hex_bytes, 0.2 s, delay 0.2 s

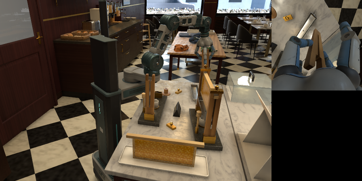R 509 430 1545, 16 99 5, 96 -14 -26, 43, tips 0 -29 156, 98 0 155, 0 34 157, -97 0 156. Base. Camera 712, 0 41 91, 100 1 0

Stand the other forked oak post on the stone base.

800800800800800800D29800800800800800800800800800800800800800800800
